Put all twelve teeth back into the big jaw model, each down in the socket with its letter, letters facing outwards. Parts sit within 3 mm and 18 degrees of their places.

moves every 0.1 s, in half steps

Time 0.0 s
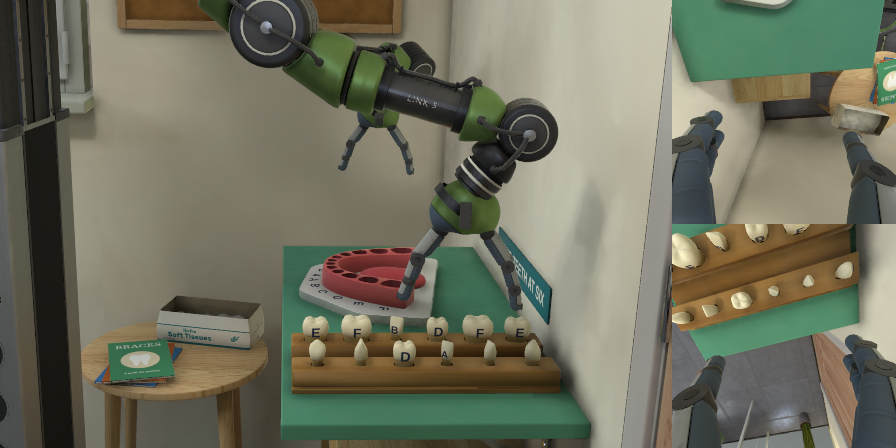C515 R543603541500600500599500489126t500425646i512574647m488574647e480517548 L522603748500600500401500511126t500575645i512426647m488426647e470527698

R496498498 L498498498t500499500i500501500m500501500
R496500498500500498500 L506500495504496496500t500491500i500509500m500509500
R499502494501500494500 L521502488511490489500t500488500i500512500m500512500
R497508488499502486500 L553506470524476476500t500489500i500511500m500511500
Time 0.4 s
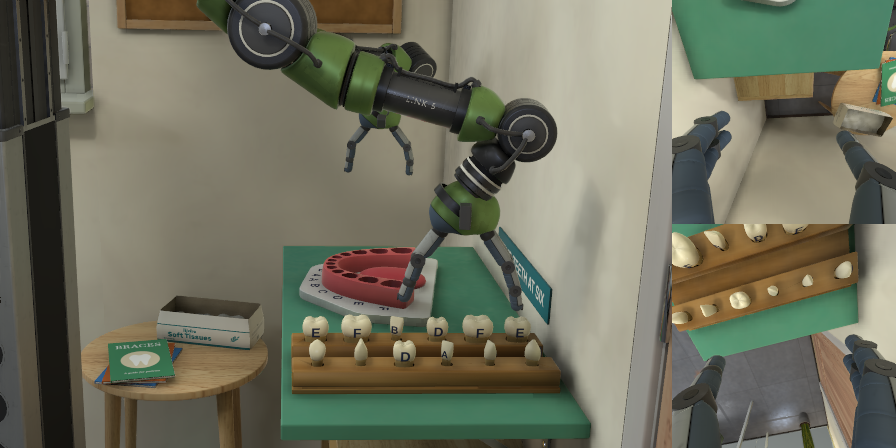C515 R543603541502600500599498489126t500425646i512574647m488574647e479517548 L524603747503600503400503508113t500566646i512436647m488436647e470527698

R496516482498504478500 L587508449538456457500t500489500i500511500m500511500
R490518477496506472500 L611504421547436442500t500489500i500511500m500511500
R482518474497506470500 L617494395546416430500t500489500i500511500m500511500
R472514474495506467500 L603482370537402423500t500489500i500511500m500511500
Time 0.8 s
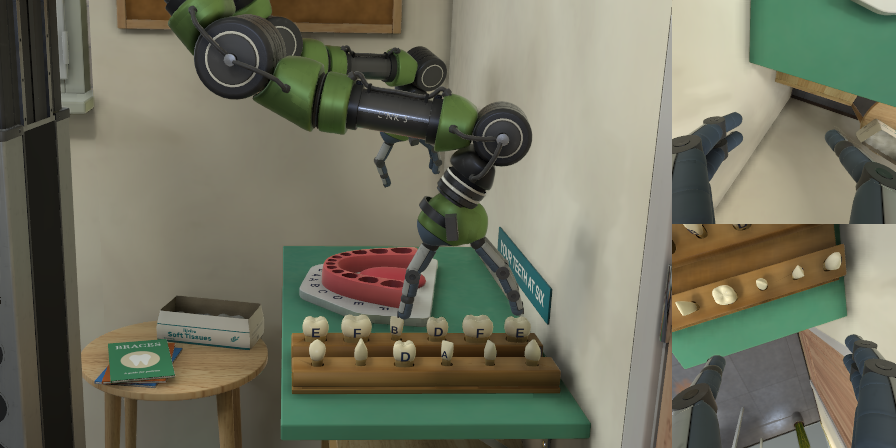C515 R543606537516599498598484486126t500425646i512574647m488574647e469526547 L543604736526591533409534478088t500553646i512448647m488448647e467533687

R460510477495506467500 L581474352521392421500t500496500i500503500m500503500
R448504480495506467500 L548474337504388424500t500485499i500512500m500512500
R435496485495506469500 L518474329488388431500t500498500i500501500m500501500
R423492487494506471500 L491480323475392442500t500485498i500512499m500512499
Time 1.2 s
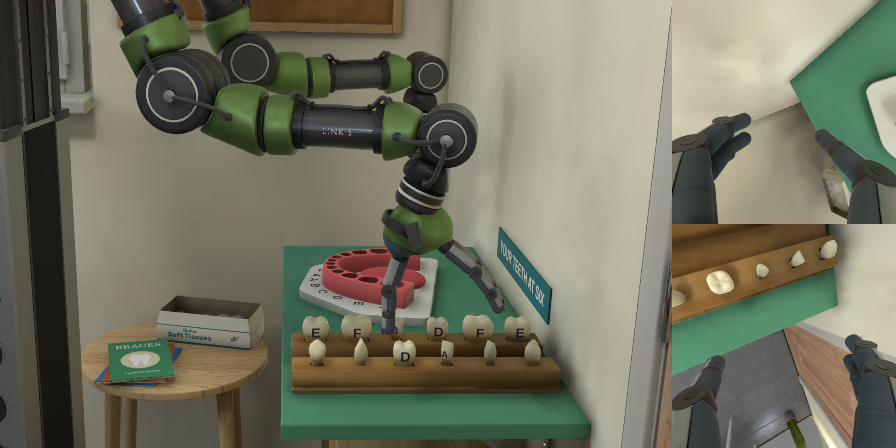C515 R535607534533594494593467484126t500425646i512574647m488574647e450538548 L551600711533576556457564437071t500543646i512456647m488456647e457540674

R408488490494506471500 L473484323464400453500t500503500i500499500m500499500
R396484495496506474500 L458488326455408464500
R388480499496504478500 L448490329450416472500
R398480501497504484500 L440490332446422479500t500504500
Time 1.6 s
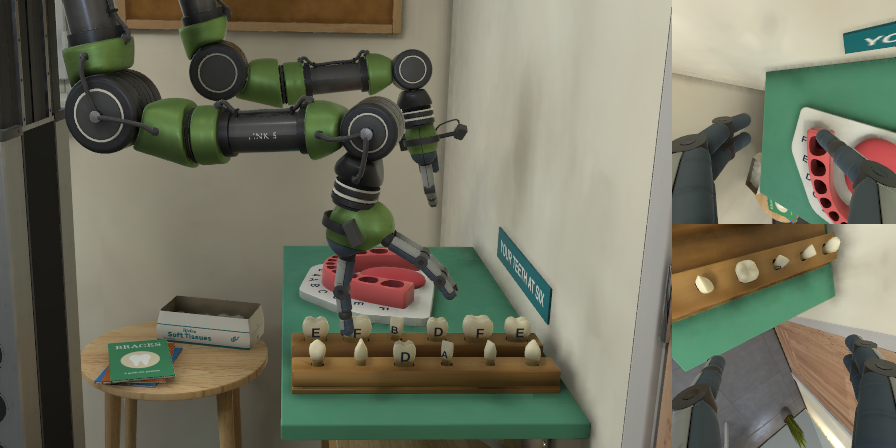C515 R519604533545589491587454482126t500425646i512574647m488574647e427546552 L545598683521583551508551414072t500545646i512456647m488456647e446544666

R419484503497502488500 L436488336445428487500
R450490504 L433486338442434495500
L431482340440438499500
R490498501 L429478345441444505500
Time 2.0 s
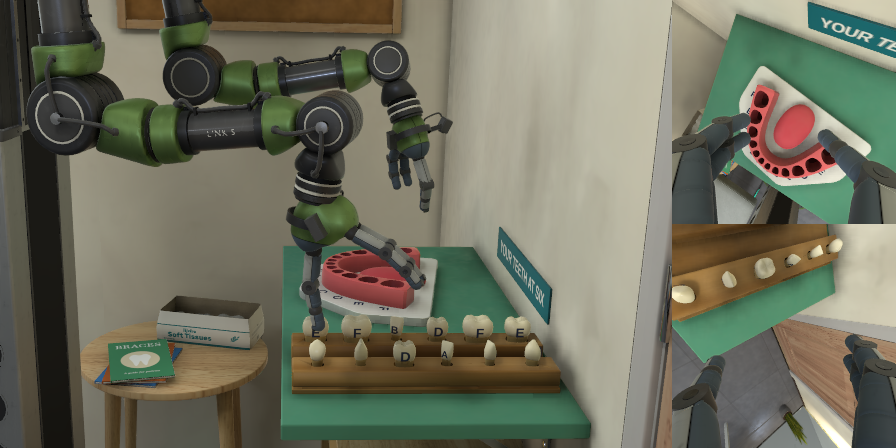C515 R511603534549586490585450482126t500425646i512574647m488574647e414547554 L534596657510595529543522412074t500546645i512456647m488456647e437546664

L428474351441448509500
L436474376449458510500
L450476407461470509500
L467484443475482506500
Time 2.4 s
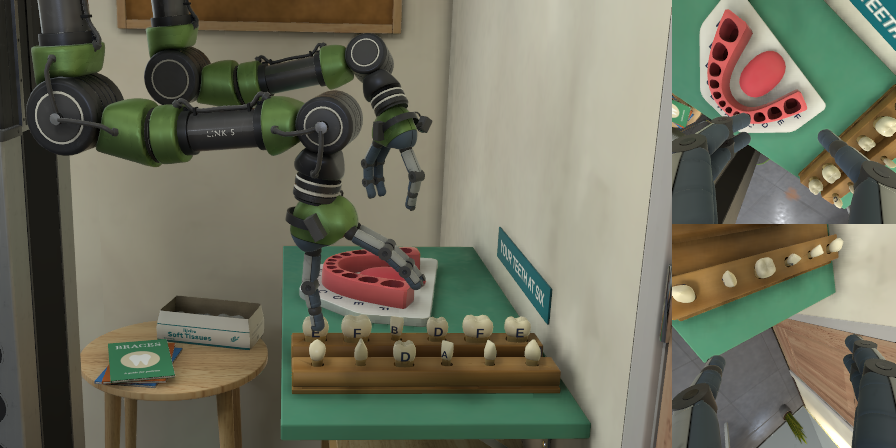C515 R511603533549587490585450482126t500425646i512574647m488574647e414547554 L525592637501600504561502421074t500546645i512456647m488456647e429547664

L482490470
hold
hold
hold
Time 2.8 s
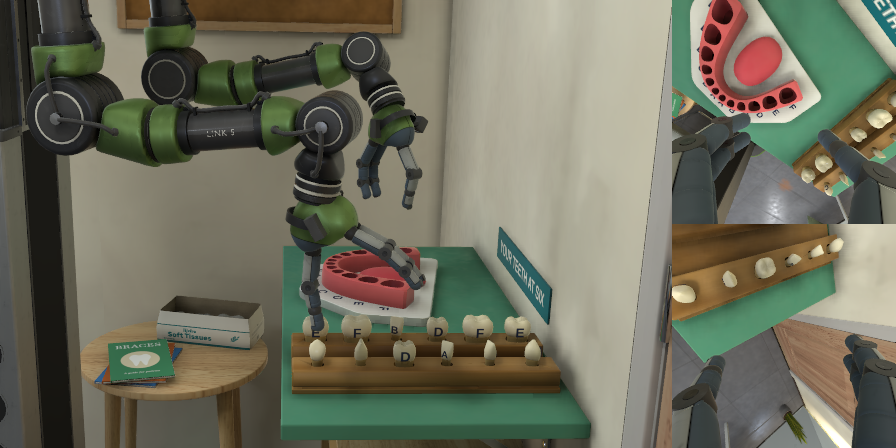C515 R511603534549587490585450482126t500425646i512574647m488574647e414547554 L523592634500600500563500422074t500546645i512456647m488456647e428547664

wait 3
R496498500 L496498502
R496498500 L496498502
L496498502
hold
hold
B501499500
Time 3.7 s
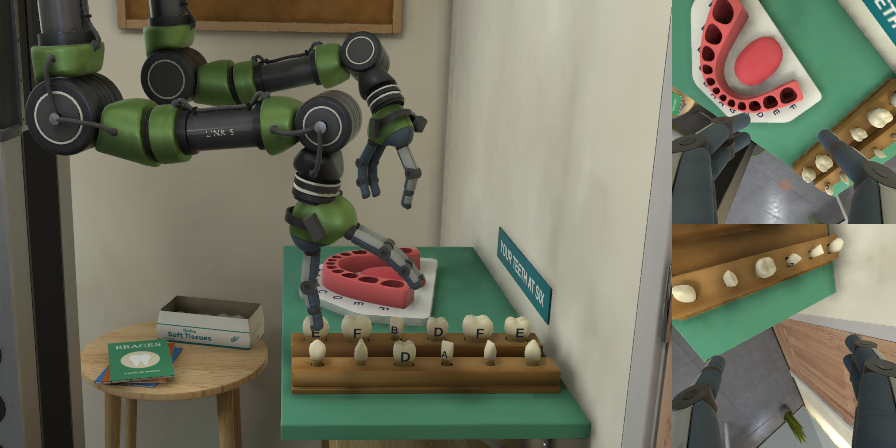C515 R511603533549587490585450482126t500425646i512574647m488574647e414547554 L523591634500600500563500422074t500546645i512456647m488456647e428547664

B504493500
B509481500
B515469500
B521458500
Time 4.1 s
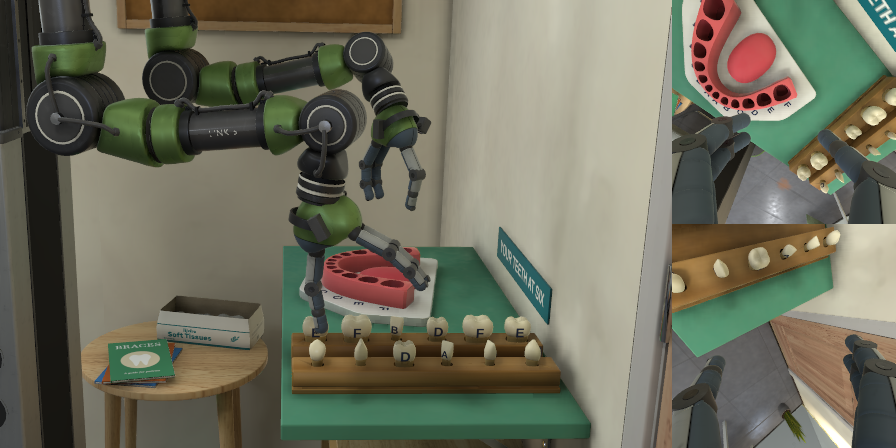C515 R513602528549586489585450483126t500425646i512574647m488574647e417547547 L525591629500600499563499422074t500546645i512456647m488456647e430547656

B525450500
B527445501
B528444501
B527445500
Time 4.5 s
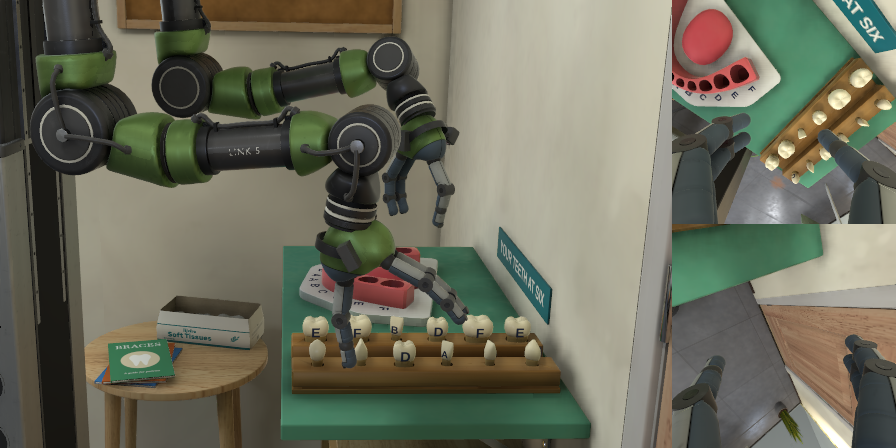C515 R523603502549587490585450482126t500425646i512574647m488574647e426547523 L535592603500600501563500422074t500546645i512456647m488456647e439547633

B524450500
B520458500
B516468500
R495496508 B511479500
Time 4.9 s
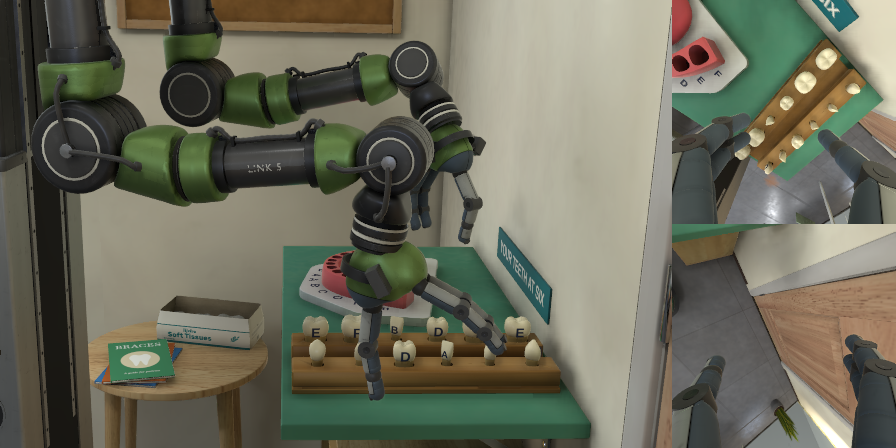C515 R530603482549587490585450482126t500425646i512574647m488574647e432547504 L542591583500600501563501422074t500546645i512456647m488456647e446547614

B505491500
hold
hold
hold
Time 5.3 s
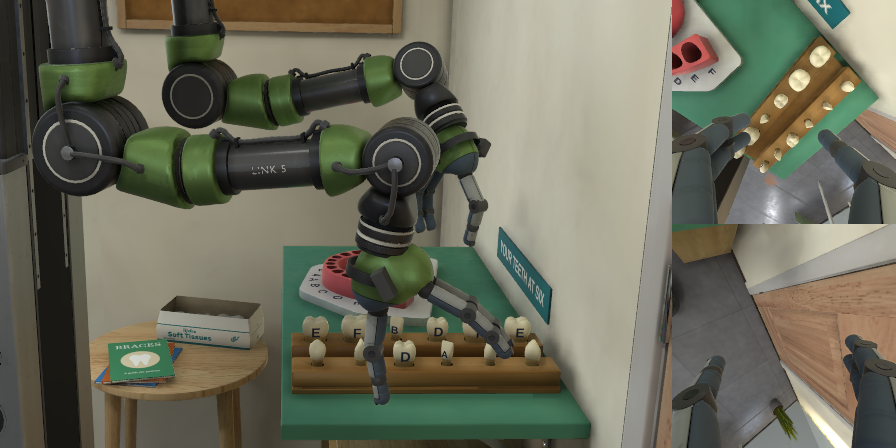C515 R530602481549587490585450482126t500425646i512574647m488574647e433547502 L542591582500600500563500422074t500546645i512456647m488456647e447547611

hold
hold
hold
hold
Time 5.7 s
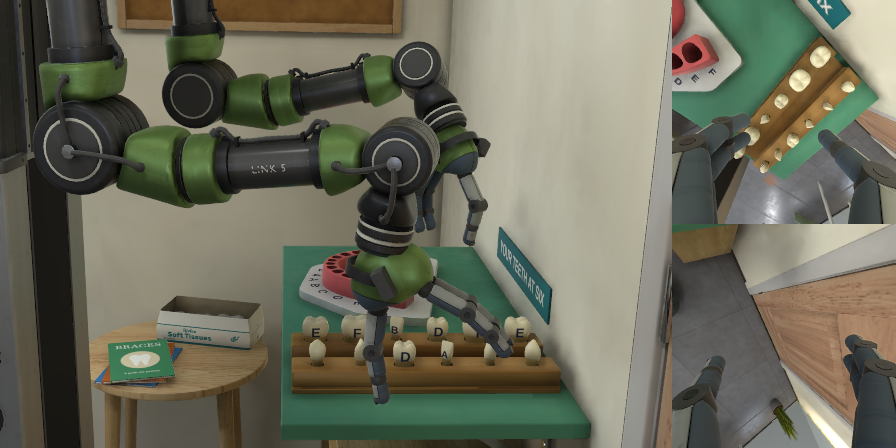C515 R530603481549587490585450482126t500425646i512574647m488574647e433547502 L543592582500600500563500422074t500546645i512456647m488456647e447547611

hold
hold
L506516504500510500500t500496500i500504500m500504500
L518538504500526500500t500488500i500511500m500511500
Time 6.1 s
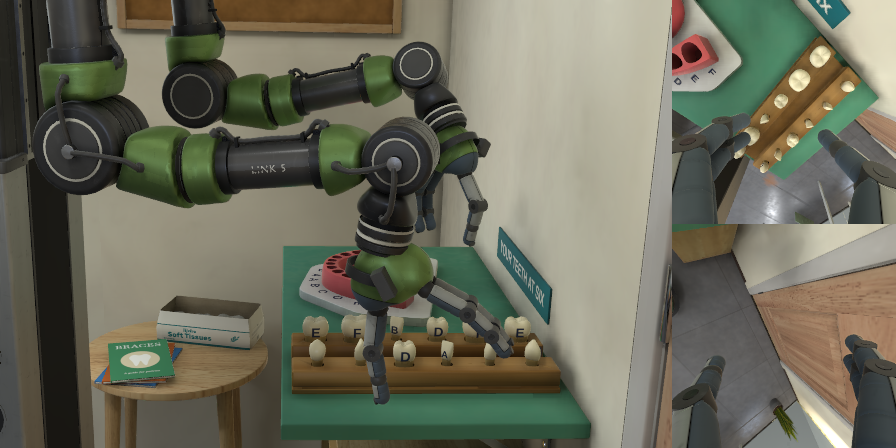C515 R530602481549587490585450482126t500425646i512574647m488574647e433547502 L543592582500600500562500422073t500546645i512456647m488456647e447547611

L540580505500550500500t500488500i500511500m500511500
L556612507500570500500t500492499i500506499m500506499
L563626509498578500500t500498500i500503500m500503500
L559620509498576500500t500492499i500507499m500507499
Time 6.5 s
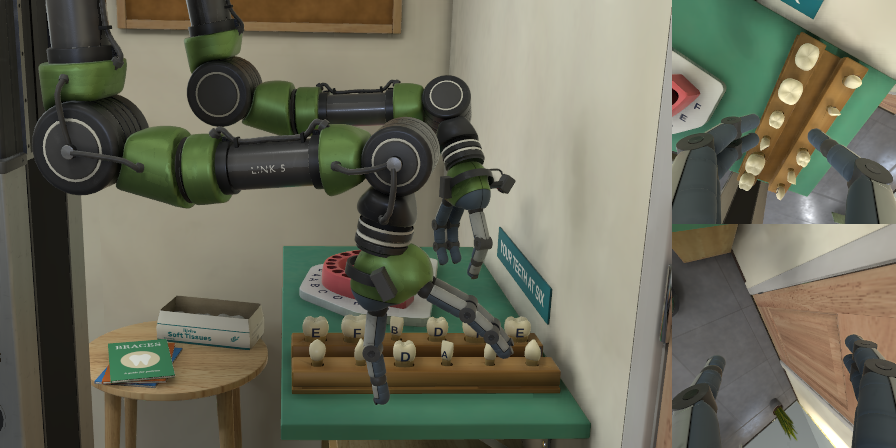C515 R530603481549587490585450482126t500425646i512574647m488574647e433547502 L550607583499600501534501406052t500535645i512465647m488465647e459545610

L543592508498560500500t500482496i500515497m500515497
L526560504498542498500t500496500i500504500m500504500
L512532503t500505501i500496501m500496501
hold
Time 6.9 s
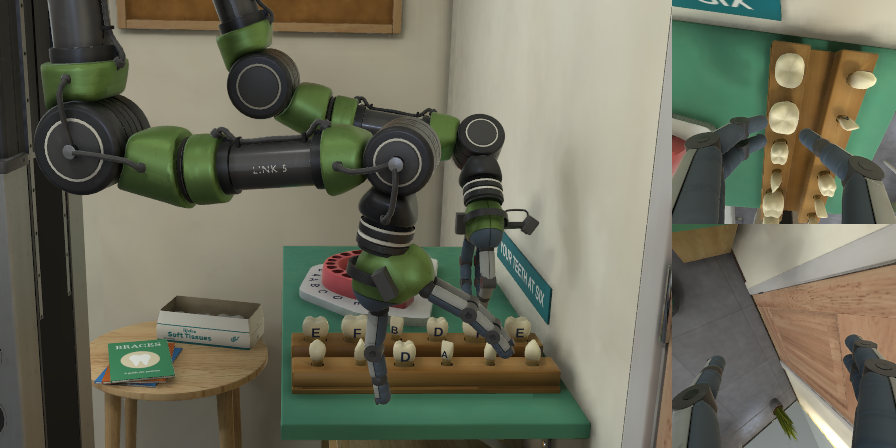C515 R531603481549587490585450482126t500425646i512574647m488574647e433547502 L557620584500600500507500400038t500527644i512472646m488472646e472542609

L500504500500504500500
Li500498500m500498500
hold
hold
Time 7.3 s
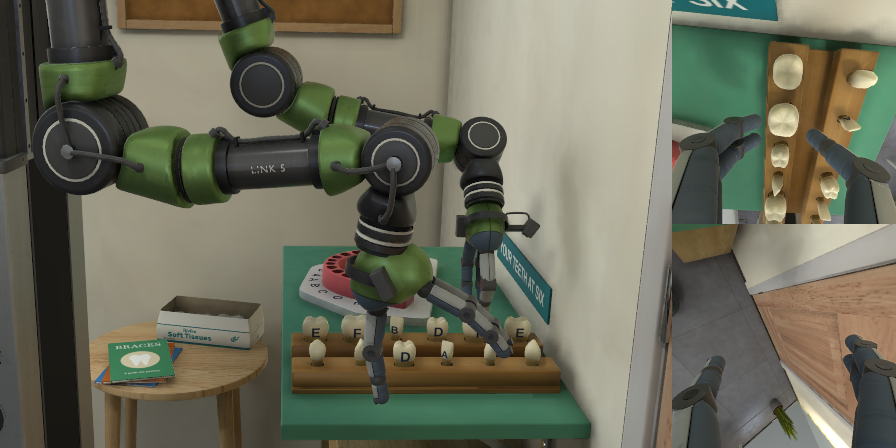C515 R530602481549587490585450482126t500425646i512574647m488574647e433547502 L557620584500600500505500400049t500533645i512467647m488467647e473542609

L498510502
L496522502
L496538502
L496546502t500496500i500504500m500504500
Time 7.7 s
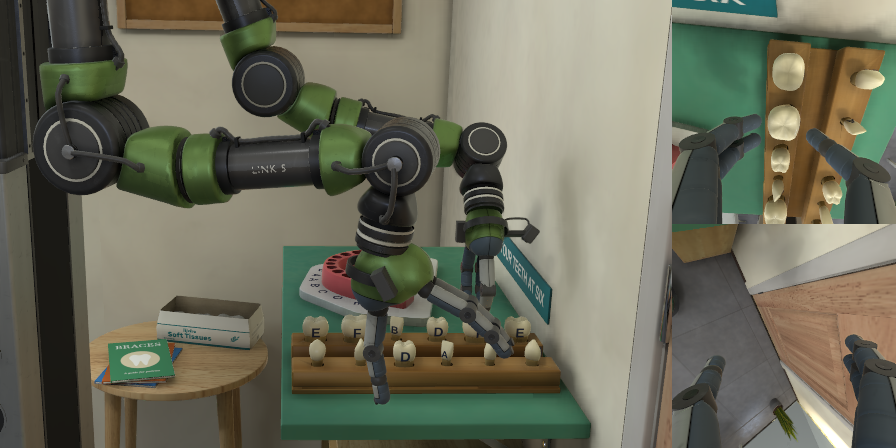C515 R530602481549587490585450482126t500425646i512574647m488574647e433547502 L557623584500600500505500400049t500533645i512467647m488467647e474541609

L498540500t500495500i500505500m500505500
L498530500i500505500m500505500
L498516500t500495500i500505500m500505500
L498508500t500495500i500505500m500505500
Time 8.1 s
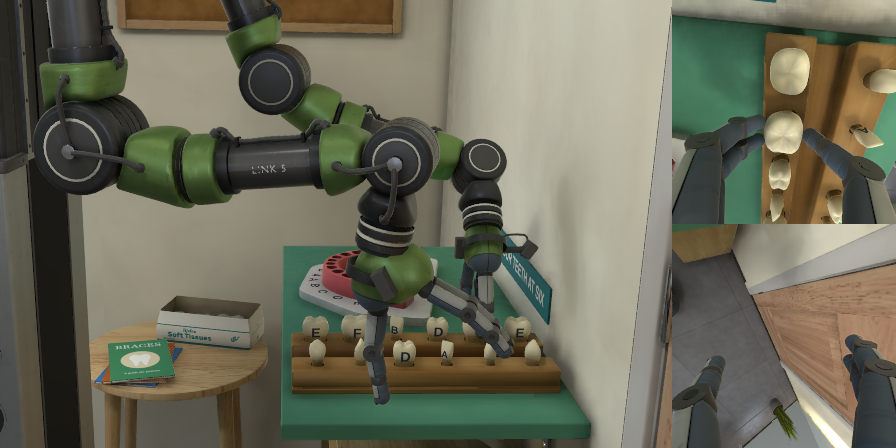C515 R530603481549587490585450482126t500425646i512574647m488574647e433547502 L557629584500600500505500400039t500528645i512472647m488472647e476541609

Li500505500m500505500
Lt500499500i500501500m500501500
Lt500495499i500504499m500503499
Lt500491497i500507498m500506498
Lt500488496i500509497m500508497
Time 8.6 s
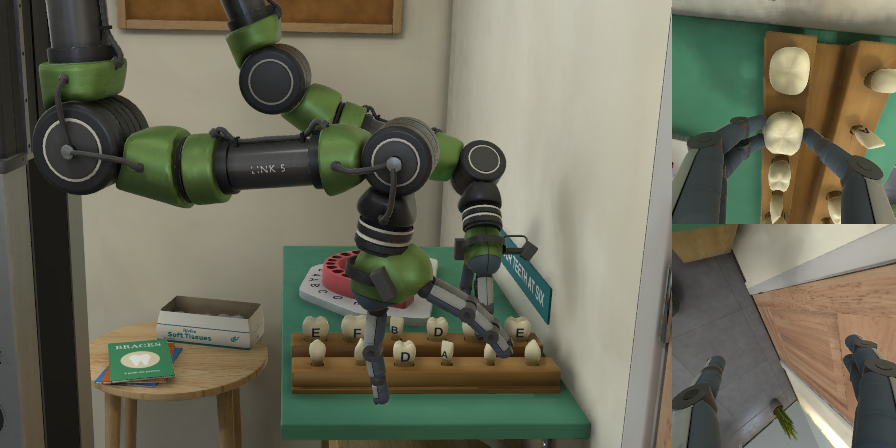C515 R530603481549587490585450482126t500425646i512574647m488574647e433547502 L557629584500600500505500400036t500527645i512474647m488475647e476540609

Lt500489497m500508498
L498492502i500509498m500509498
L498480502500500498500
L498450504499502494500
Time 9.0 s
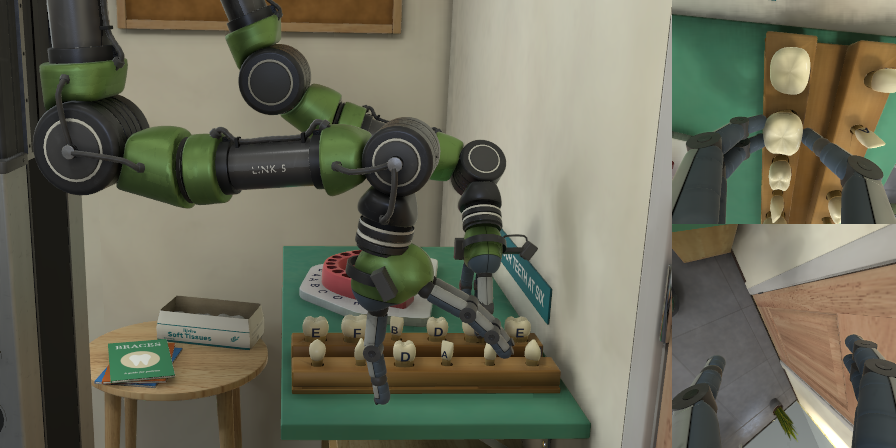C515 R530603481549587490585450482126t500425646i512574647m488574647e433547502 L557629584500600500505500400035t500526645i512474646m488475646e476541609

L495416508499506490500t500491498i500508498m500507498
L487392531500526480500t500493499i500507499m500506499
L478390566503556470500t500492498i500508498m500507498
L469410606509590461500t500490497i500509498
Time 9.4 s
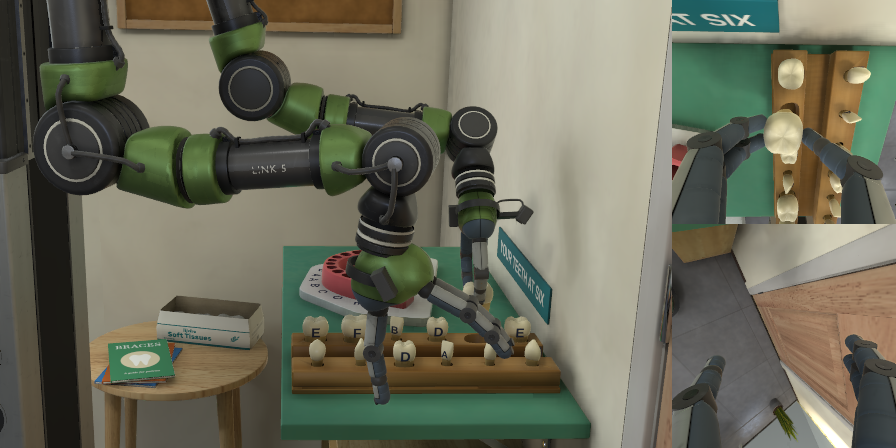C515 R530603481549587490585450482126t500425646i512574647m488574647e433547502 L556614588509600499493500400035t500526645i512474647m488475647e466544611

L464442635522614458500t500489497m500508498
L461468653535630463500
L458486659549636470500i500510498
L456492661558636483500
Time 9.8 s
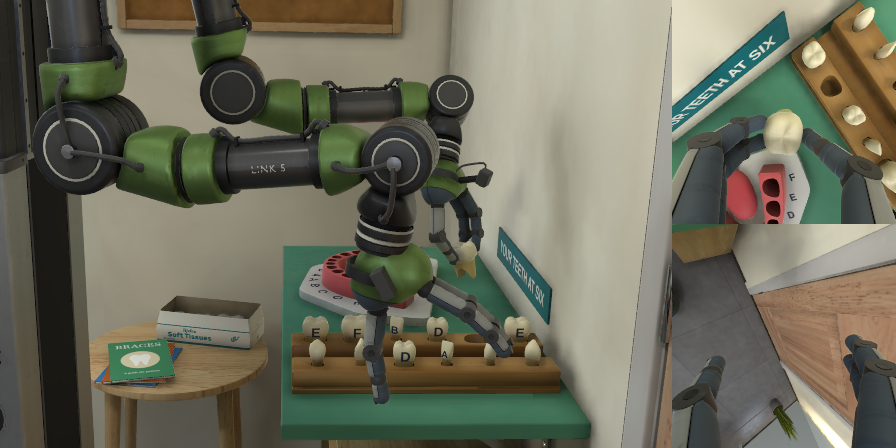C515 R530602481549587490585450482126t500425646i512574647m488574647e433547502 L551607611532595501436522427035t500526645i512474647m488475646e458546614

L456496661563636495500
L456498663566634508500
L458500663567634520500
L458500663562634529500
